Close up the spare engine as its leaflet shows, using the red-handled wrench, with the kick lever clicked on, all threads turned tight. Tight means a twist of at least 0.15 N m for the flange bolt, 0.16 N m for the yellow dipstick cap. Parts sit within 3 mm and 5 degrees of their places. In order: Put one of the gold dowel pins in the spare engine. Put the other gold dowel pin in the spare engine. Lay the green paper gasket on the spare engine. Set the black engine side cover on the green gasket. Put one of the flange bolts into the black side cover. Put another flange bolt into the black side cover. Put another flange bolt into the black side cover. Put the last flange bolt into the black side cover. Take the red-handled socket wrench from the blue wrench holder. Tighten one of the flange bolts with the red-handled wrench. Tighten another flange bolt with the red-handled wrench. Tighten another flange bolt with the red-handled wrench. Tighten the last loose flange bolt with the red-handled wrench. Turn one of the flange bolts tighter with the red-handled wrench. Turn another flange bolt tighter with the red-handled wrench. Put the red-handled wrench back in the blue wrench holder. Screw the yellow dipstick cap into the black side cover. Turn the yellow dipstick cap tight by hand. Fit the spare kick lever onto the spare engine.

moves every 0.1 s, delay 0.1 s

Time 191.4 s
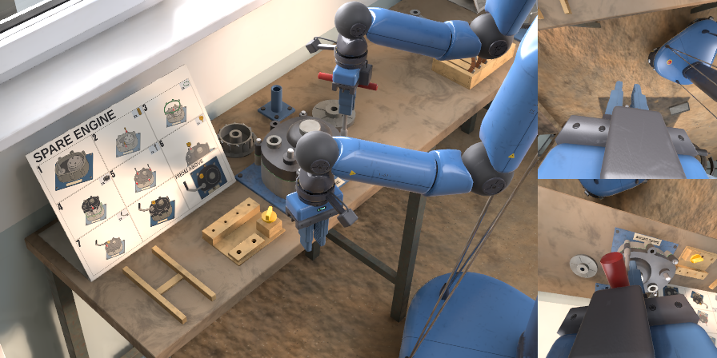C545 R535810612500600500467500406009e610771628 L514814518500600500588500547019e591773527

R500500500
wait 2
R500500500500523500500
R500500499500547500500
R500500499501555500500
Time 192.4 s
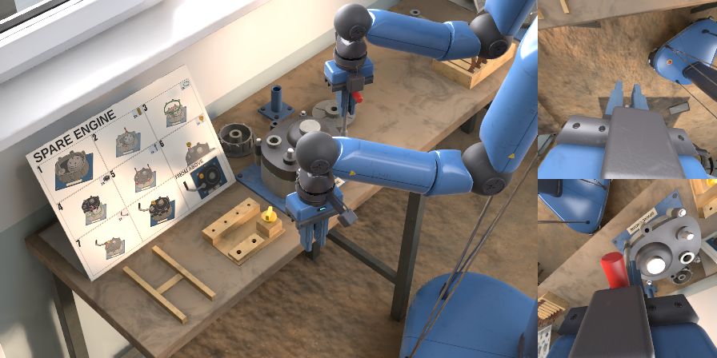C545 R535810611500600500403500476009e610771628 L514814518500600500588500547019e591773527

R499500500500555500500
R499500501500555500500
R499500501500555500500
R500500501500555500500
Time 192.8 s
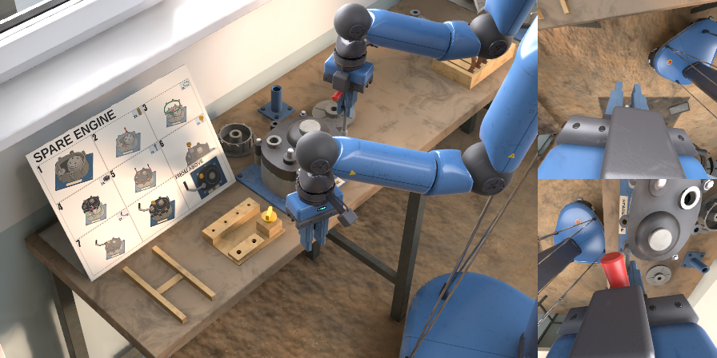C545 R534810611500600500418500557009e610771628 L514814518500600500588500547019e591773527

R500500501501555500500
R500500501500555500500
R500500501500555500500
R500500501500556500500
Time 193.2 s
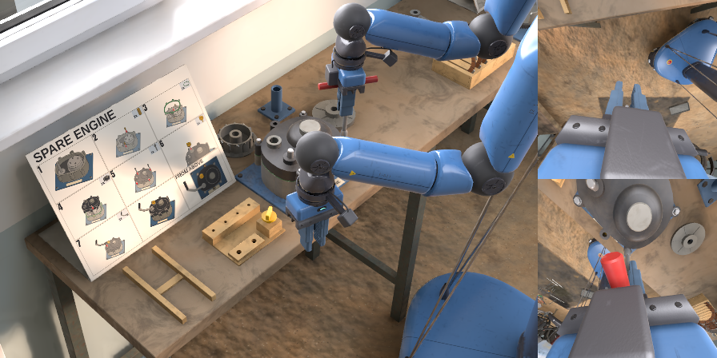C545 R534810612500600500488500599009e610771628 L514814518500600500588500547019e591773527

R501500501500556500500
R501500501500555500500
R501500501500555500500
R501500501500555500500
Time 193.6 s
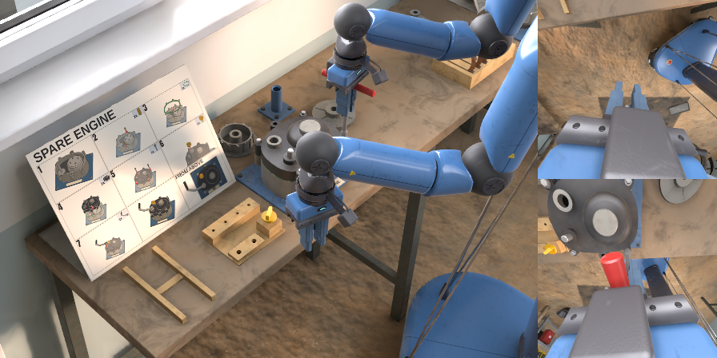C545 R534810612500600500567500574009e610771628 L514814518500600500588500547019e591773527

R501500500500555500500
R501500500500555500500
R501500500500555500500
R501500500500555500500
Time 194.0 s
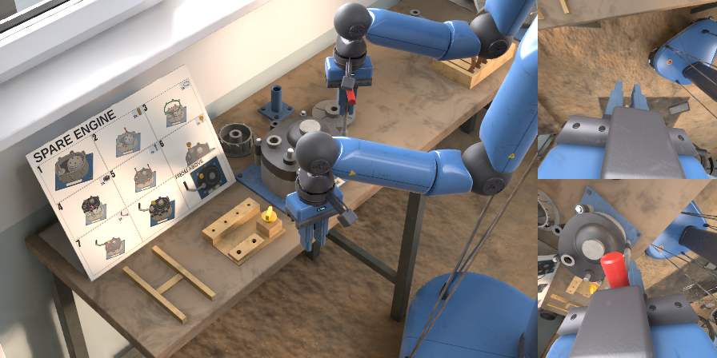C545 R535810612500600500600500498009e610771629 L514814518500600500588500547019e591773527

R501500499500555500500
R501500499500556500500
R501500499500552500500
R500500500500531500500
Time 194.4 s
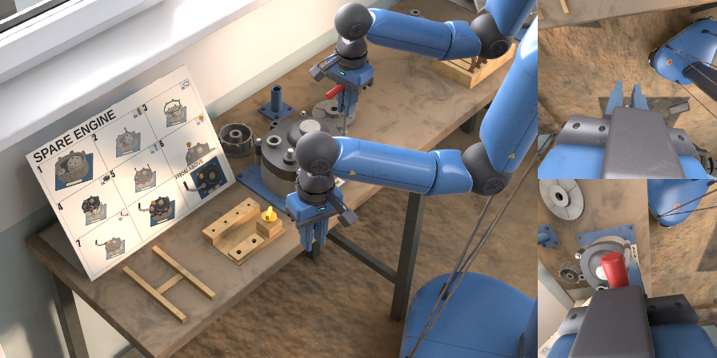C545 R535810612500600500564500423009e611772629 L514814518500600500588500547019e591773527

R500500500500510500500
R500500500500502500500
hold
hold
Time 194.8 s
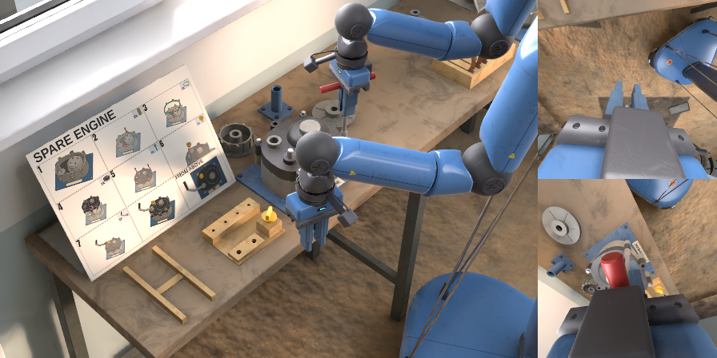C545 R535810612500600500540500408009e611772629 L514814518500600500588500547019e591773527

R500495500
R500491500500496500500
R500492500500476500500
R500496501500454500500
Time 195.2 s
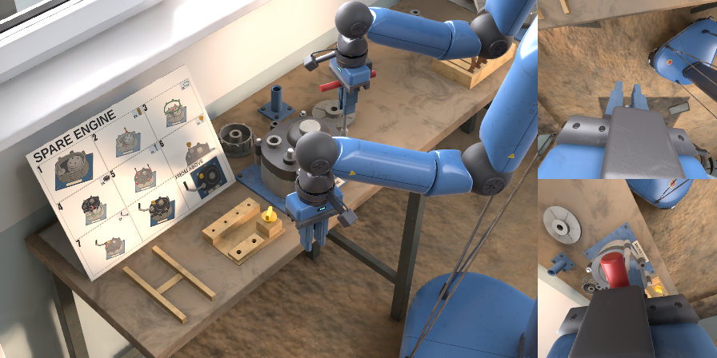C545 R535809612500600500542500409009e610771628 L514814518500600500588500547019e591773527

R500498501500445500500
R499499501500444500500
R499499500500444500500
R499499500500444500500
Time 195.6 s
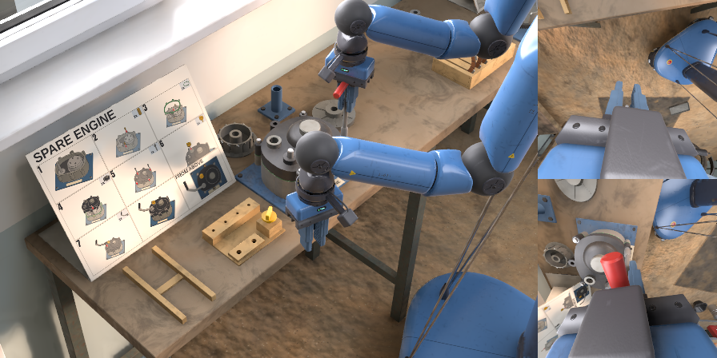C545 R535808612500600500594500465009e610771628 L514814518500600500588500547019e591773527

R499499500499443500500
R499499499499443500500
R499499499500444500500
R500499499500444500500
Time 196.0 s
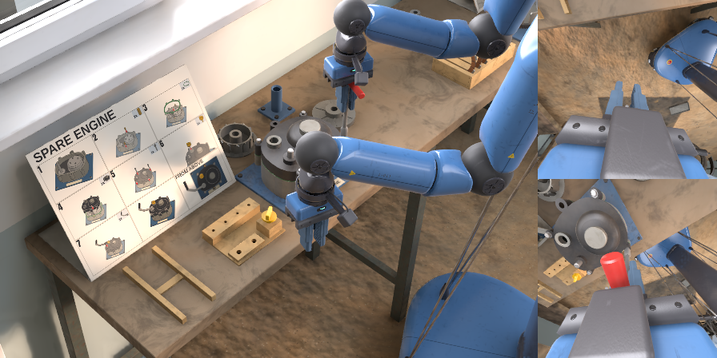C545 R534808612500600500587500550009e609771628 L514814518500600500588500547019e591773527

R500499499500443500500
R500499499500443500500
R500499499500443500500
R500499499500444500500
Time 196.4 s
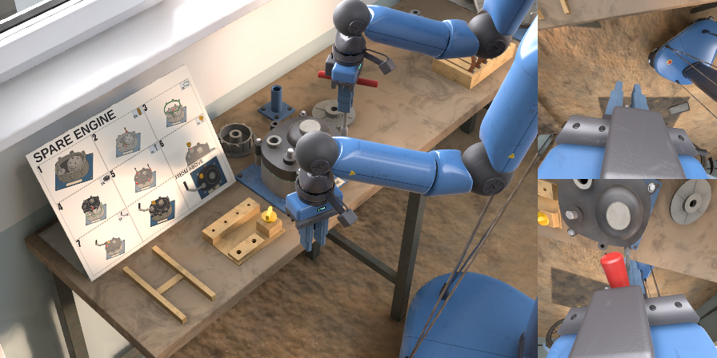C545 R534808612500600500518500598009e609771628 L514814518500600500588500547019e591773527

R501499499500444500500
R501499499500443500500
R501500499500443500500
R501499499500444500500
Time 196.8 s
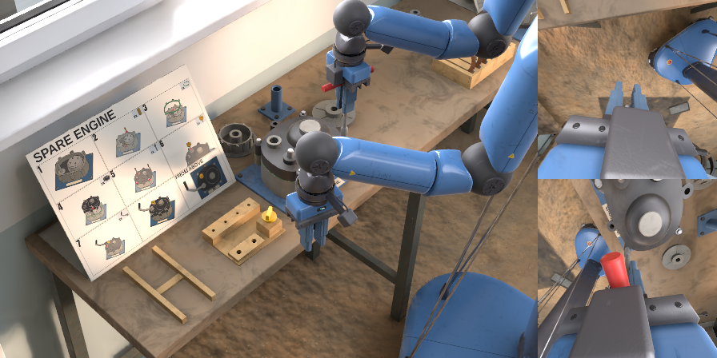C545 R534808611500600500436500577009e609771628 L514814518500600500588500547019e591773527

R501499500500444500500
R501499500500443500500
R502499500500443500500
R502499500500444500500
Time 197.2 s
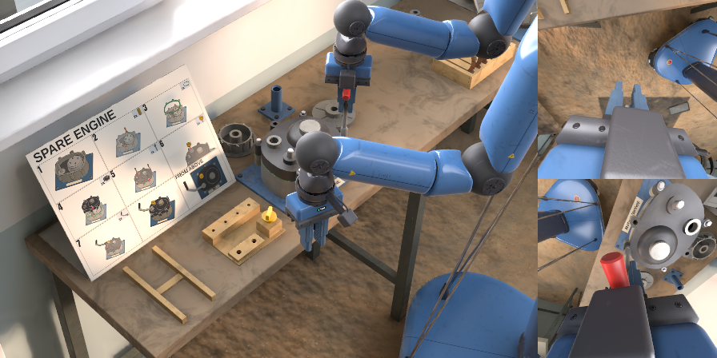C545 R534808611500600500400500501009e609771628 L514814518500600500588500547019e591773527

R501499501500444500500
R501500501500447500500
R501502500500467501500
R500504500
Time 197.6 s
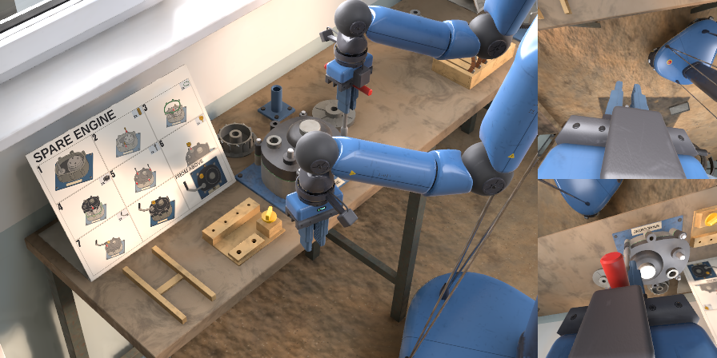C545 R535808612500600500433501425009e610771628 L514814518500600500588500547019e591773527

R500505500500499500500
R500505500
R500502500500500500500
hold
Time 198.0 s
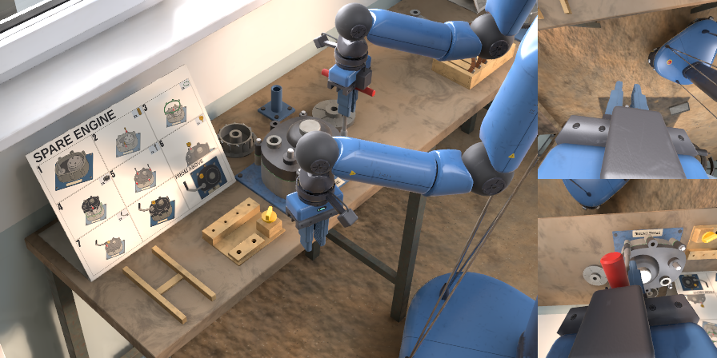C545 R535810611500600500441500420009e610772628 L514814518500600500588500547019e591773527

R500500500
hold
R500500500500504500500
R500500500500524500500
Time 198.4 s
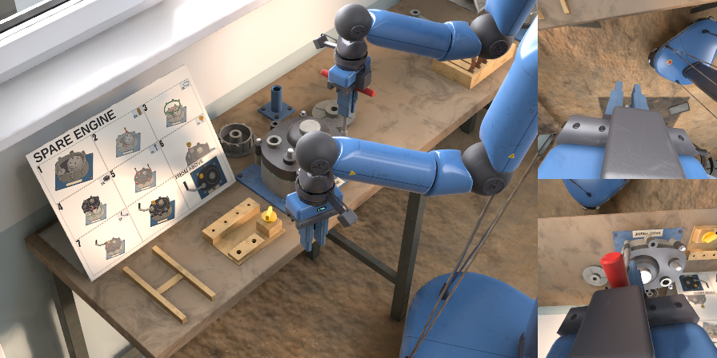C545 R535810611500600500440500420009e610771628 L514814518500600500588500547019e591773527

R499500500500545500500
R499500500500555500500
R499500500500557500500
R499500500500556500500
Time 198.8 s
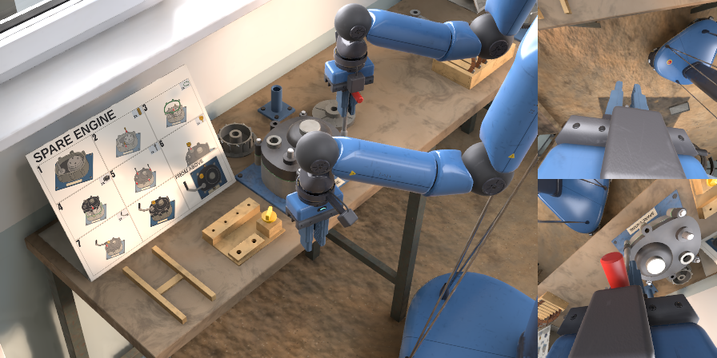C545 R535810611500600500403500476009e610771628 L514814518500600500588500547019e591773527

R499500500500556500500
R499500500501557500500
R499500500500557500500
R499500501500556500500
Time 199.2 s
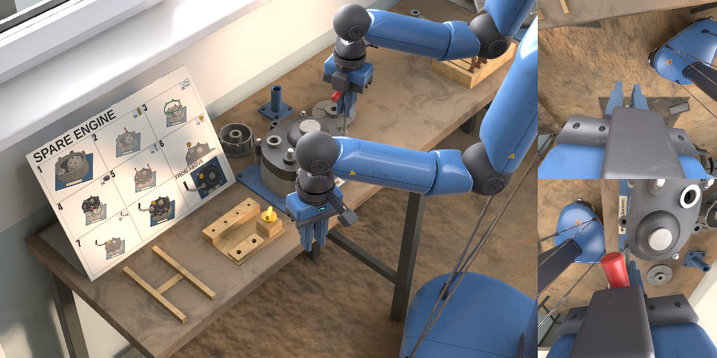C545 R534810611500600500419500559009e610771628 L514814518500600500588500547019e591773527

R500500501500556500500
R500500501500557500500
R500500501500557500500
R500500501500556500500
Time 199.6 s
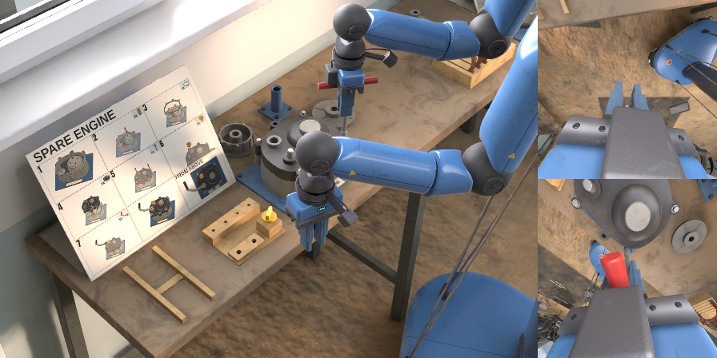C545 R534810612500600500493500600009e610771628 L514814518500600500588500547019e591773527

R500500501500556500500
R501500501500557500500
R501500501500557500500
R501500501500556500500
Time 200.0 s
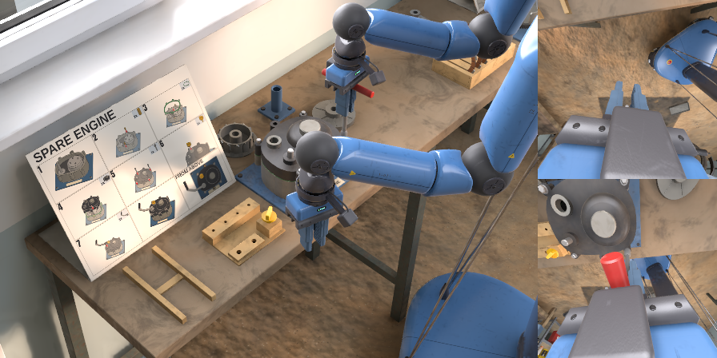C545 R534810612500600500572500570009e610771628 L514814518500600500588500547019e591773527

R501500500500556501500
R501500500500557500500
R501500500500557500500
R501500500500557500500
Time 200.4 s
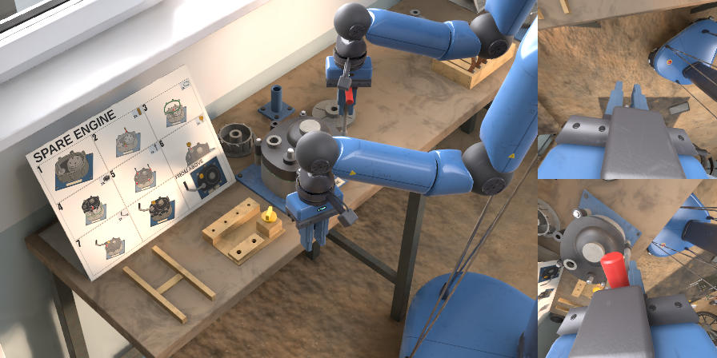C545 R535810612500600500599500490009e610771629 L514814518500600500588500547019e591773527

R501500499500556500500
R501500499500556500500
R501500499500553501500
R501500500500533501500
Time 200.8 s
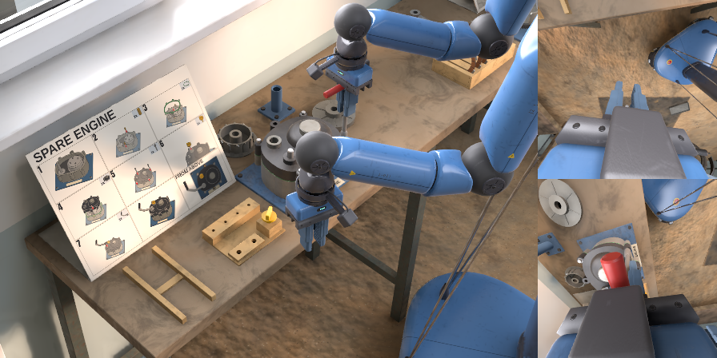C545 R535810612500600500557500418009e610772629 L514814518500600500588500547019e591773527

R500500500500511500500
hold
hold
R500495500
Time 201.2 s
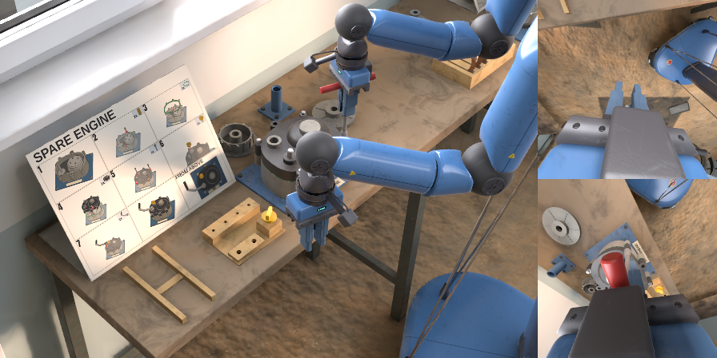C545 R535810612500600500540500408009e611772629 L514814518500600500588500547019e591773527

R500491500500496500500
R500492500500475500500
R500496500500454500500
R500499501500446500500
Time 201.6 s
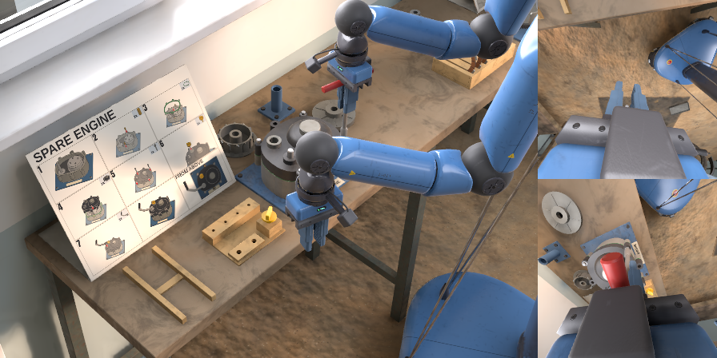C545 R535808612500600500563500422009e610771628 L514814518500600500588500547019e591773527

R499499501500444500500
R499499501500443500500
R499499500500443500500
R499499500500444500500
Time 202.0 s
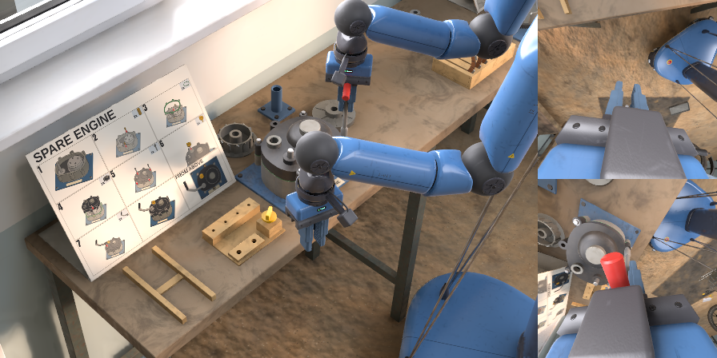C545 R535808612500600500600500497009e610771628 L514814518500600500588500547019e591773527

R499499499500444500500
R499499499500444500500
R499499499500443500500
R500499499500443500500
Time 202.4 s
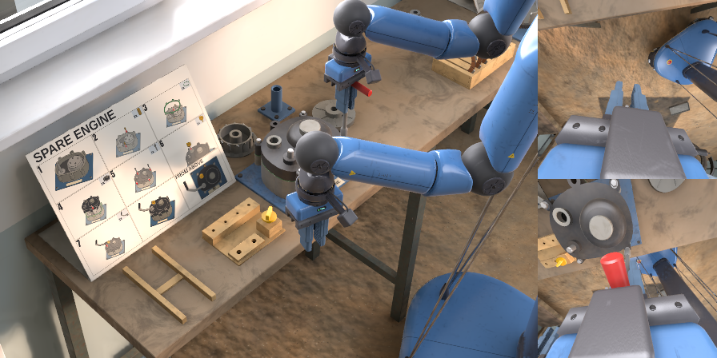C545 R534808612500600500567500575009e609771628 L514814518500600500588500547019e591773527

R500499499500444500500
R500499499500444500500
R501499499500443500500
R501499499500443500500
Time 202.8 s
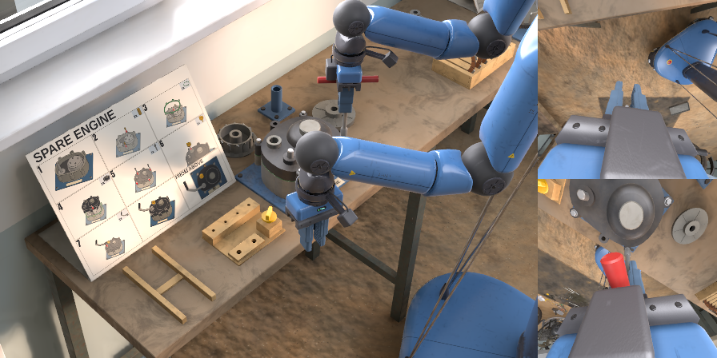C545 R534808612500600500486500599009e609771628 L514814518500600500588500547019e591773527

R501499499500443500500
R500499499500444500500
R501499499500444500500
R501499499500443500500
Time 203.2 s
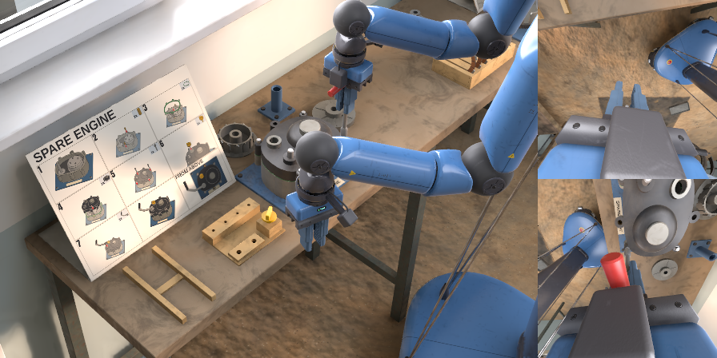C545 R534808611500600500415500553009e609771628 L514814518500600500588500547019e591773527

R502499500500443500500
R502499500500444500500
R501499500500444501500
R501499501500443501500
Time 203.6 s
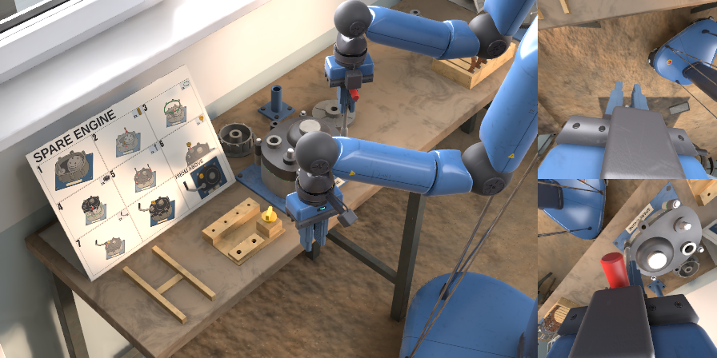C545 R535808611500600500405500469009e609771628 L514814518500600500588500547019e591773527

R501500501500447500500
R501502501500468500500
R501504500500489500500
R501505500
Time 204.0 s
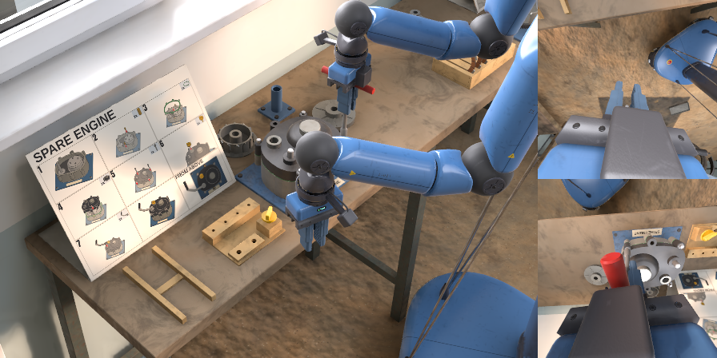C545 R535809612500600500440500420009e610771628 L514814518500600500588500547019e591773527

R500505500
hold
hold
R500500499500524500500
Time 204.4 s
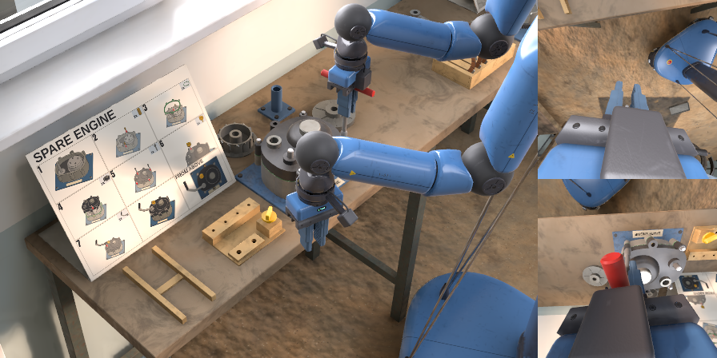C545 R535810612500600500441500419009e610772628 L514814518500600500588500547019e591773527

R499500499500549500500
R499500499500556500500
R499500500500556500500
R499500500500556500500
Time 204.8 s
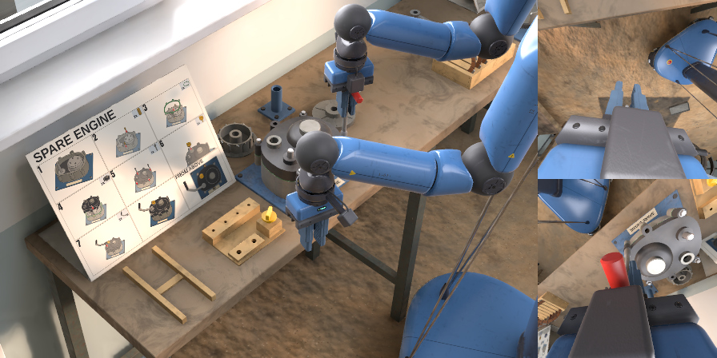C545 R535810611500600500403500476009e610771628 L514814518500600500588500547019e591773527

R499500500500557500500
R499500500501557500500
R499500500500556500500
R499500501500556500500
